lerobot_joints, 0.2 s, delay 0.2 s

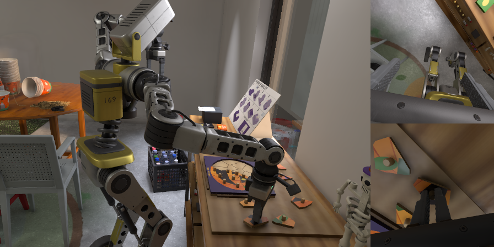R joints 97 123 -109 95 -95 78 41, 147 -627 40, 0 0 -100, -93 -37 0, 11. L joints -16 135 48 126 -41 82 -122, 287 184 310, 0 0 -100, 0 -100 0, 110. Torso joints 381. Base. Camera -435 -988 549, 59 73 -34, 79 -61 6
{"right_j1.pos": 97.3, "right_j2.pos": 123.2, "right_j3.pos": -108.5, "right_j4.pos": 95.0, "right_j5.pos": -95.0, "right_j6.pos": 77.9, "right_j7.pos": 41.5, "right_grip.pos": 10, "left_j1.pos": -15.8, "left_j2.pos": 135.5, "left_j3.pos": 47.8, "left_j4.pos": 125.7, "left_j5.pos": -41.4, "left_j6.pos": 81.7, "left_j7.pos": -122.2, "left_grip.pos": 100, "t1.pos": 381.2, "forward.pos": 0.0, "left.pos": 0.0, "turn_left.pos": 0.0}

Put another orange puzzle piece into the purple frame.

{"right_j1.pos": 95.0, "right_j2.pos": 124.6, "right_j3.pos": -100.8, "right_j4.pos": 103.6, "right_j5.pos": -94.6, "right_j6.pos": 83.9, "right_j7.pos": 33.0, "right_grip.pos": 0, "left_j1.pos": -15.8, "left_j2.pos": 135.5, "left_j3.pos": 47.8, "left_j4.pos": 125.6, "left_j5.pos": -41.3, "left_j6.pos": 81.8, "left_j7.pos": -122.2, "left_grip.pos": 100, "t1.pos": 380.5, "forward.pos": 0.0, "left.pos": 0.0, "turn_left.pos": 0.0}
